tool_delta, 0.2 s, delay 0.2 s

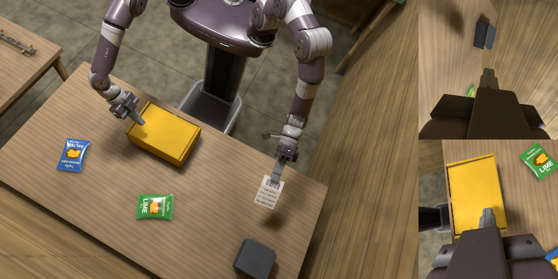R -190 952 478, 51 82 -26, -46 0 -89, 0. L 313 921 257, -32 41 -85, -15 -91 -39, 0. Base. Camera 1114, 8 91 40, 100 -8 0

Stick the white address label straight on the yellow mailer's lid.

R500500500500500500500 L399498477498498502499 B500500500
